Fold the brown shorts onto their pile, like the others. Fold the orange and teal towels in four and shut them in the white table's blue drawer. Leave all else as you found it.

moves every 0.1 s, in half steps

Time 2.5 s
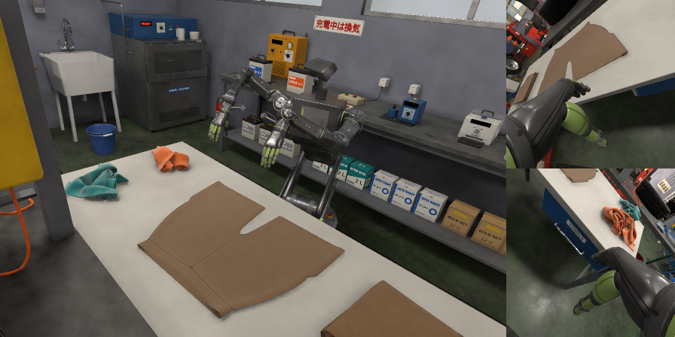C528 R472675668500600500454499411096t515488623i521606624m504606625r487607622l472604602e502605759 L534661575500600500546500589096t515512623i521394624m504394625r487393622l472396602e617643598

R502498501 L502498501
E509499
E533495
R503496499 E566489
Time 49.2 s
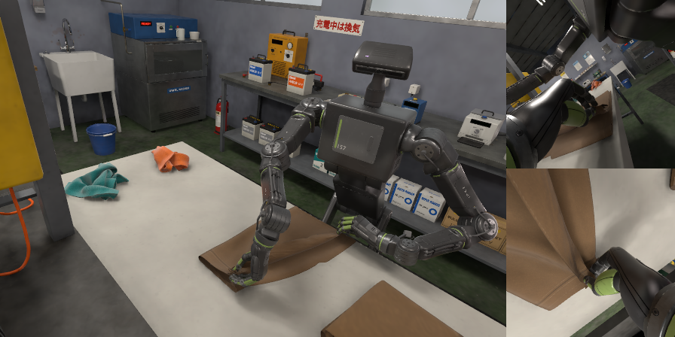C528 R503673416422560519545575452000t518545622i517561626m503555624r487553622l472555609e532615489 L599675472447567552548574454000t515453621i524441626m504442626r487446622l472445609e703651457

R503496501501498502500t496486502i504500499m501507501r500509500l500507500 L503498501t500516503i497497499m500496499r500492500l499492500
R503498501t495486502i502501499m501507501l500506500 L502496499t501516503i498496500m500495500r500494500l500494500
R504498500t496489500i501504499m500506500r500505500l501506500 L504496498t500511501i500494500m500494500r500494500l500494500
R506496499498498501500t499495500i501504500r500504500l501505500 L505496497t500504500i500496500m500497500l501496500
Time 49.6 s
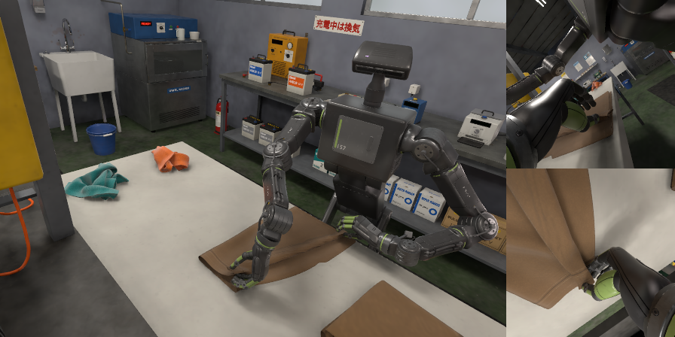C528 R504673415421559518545575452018t514529624i521562625m504563625r487563622l472564609e533615488 L599675471446567552548575454018t515470625i521438625m504437625r487437621l472436609e704650457

R510494497t500497500i500505500m500504500r500505500l500506500 L506496495t500503500i500495500m500496500r500495500l500494500
R520490490494496501500t501499500e497494499 L514490488496500497500l500496500
R531482481487494502500t501497500i499505500m500505500r500505500l500505500e492492502 L525486479496500495500t500505500i500495500m500495500r500495500l500495500
R537476475485494501500 L532480471496500495500
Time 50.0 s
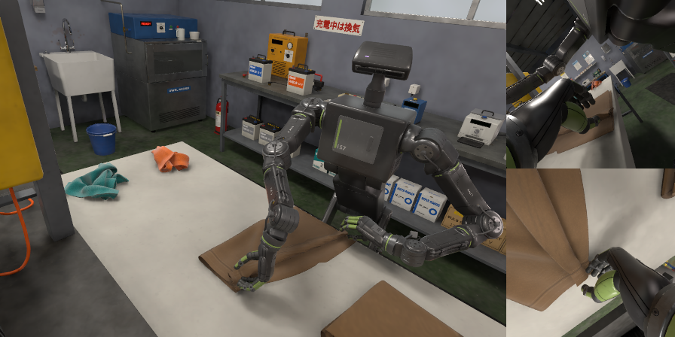C528 R508671412420558513546574450026t515526624i521567625m504568625r487568622l472570609e532614489 L603673468448569550549573452026t515474624i521432625m504433625r487432622l472430609e706647456

R537470475484494499500t500496500i500504500m500504500r500504500l500504500 L536476469496500495500t500504500i500497500m500496500r500496500l500496500
R527468487483496497500m500502500r500502500l500502500 L528474475497498495500
R513470500481502494500t500497500i500502500m500502500r500502500l500502500e466490517 L519474484496496493500t500502500i500498500m500498500r500498500
R504472507482506491500 L513474489495496489500
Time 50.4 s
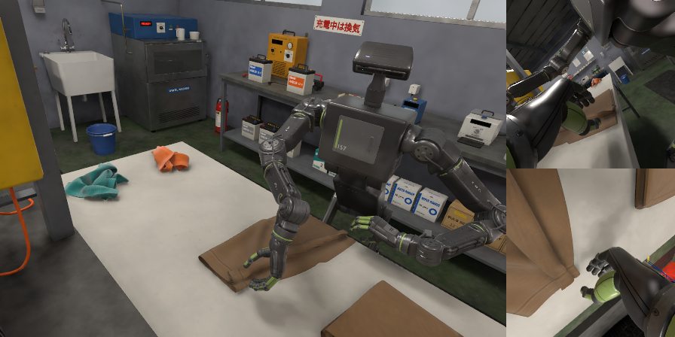C528 R514665408421561504548566442034t515522624i521571625m504571625r487572622l472574609e528613491 L609668462450572548553569451034t515478624i521429625m504429625r487428622l472426609e711640453

R503472510481508489500i500501500m500502500r500502500l500502500 L508474489495496489500t500502500i500498500m500498500r500499500l500498500
R505472511482510486500m500501500r500501500 L508474489497494488500r500499500
R506470513482510486500t500498500i500502500m500501500r500501500l500502500 L509472491497494488500t500502500i500498500r500498500
R504470513480510487500m500501500r500501500l500501500 L505472493495494489500e514458480
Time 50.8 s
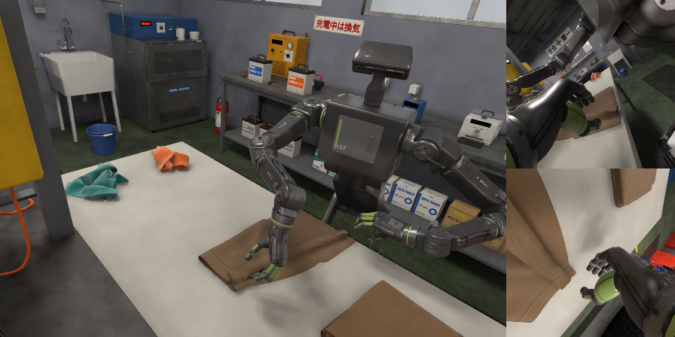C528 R515660410427568499550552431037t515521624i521573625m504573625r487573622l472576609e520612497 L612663459455578543561563451038t515479624i521427625m504427625r487427622l472424609e715632450

R503470516480510487500t500498500i500502500m500502500r500502500l500502500 L503472492495494489500t500502500i500498500m500498500r500498500l500498500
R504470518480510487500l500501500 L501470493495494489500i500499500
R506470517482510486500t500498500i500501500l500501500 L499470494495494489500i500499500r500499500
R506470517483510488500r500501500 L497472495497494488500
